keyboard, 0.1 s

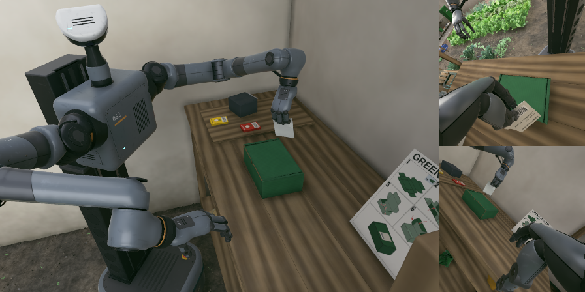R -74 600 463, 23 96 13, 83 -27 49, 78, tips 17 -1 123, 28 94 125, 6 94 125, -17 94 121. L 196 574 980, 19 94 30, 48 -35 80, 0, tips 17 -39 122, 24 -52 123, 6 -51 124, -13 -47 121. Base. Camera 1613, -4 57 82, 100 6 0

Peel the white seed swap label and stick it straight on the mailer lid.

L> a2 s13 e9
